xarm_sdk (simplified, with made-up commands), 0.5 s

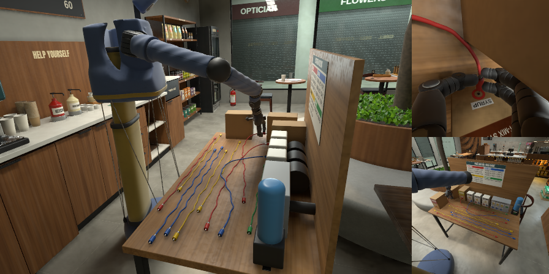R 848 -55 44, 24 30 -92, 26 90 36, 5, tips 0 -15 158, 15 10 161, -15 14 160. Base. Camera 543 -1743 637, -5 94 -34, 100 4 -5
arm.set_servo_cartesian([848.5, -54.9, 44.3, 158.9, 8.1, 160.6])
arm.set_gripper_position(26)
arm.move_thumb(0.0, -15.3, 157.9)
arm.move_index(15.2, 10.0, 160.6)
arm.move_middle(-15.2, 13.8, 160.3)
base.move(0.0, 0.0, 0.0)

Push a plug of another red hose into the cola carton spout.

arm.set_servo_cartesian([866.2, -61.3, 45.6, 158.9, 8.6, 159.8])
arm.set_gripper_position(0)
arm.move_thumb(0.0, 0.7, 147.9)
arm.move_index(15.2, -4.1, 151.8)
arm.move_middle(-15.2, -0.5, 151.9)
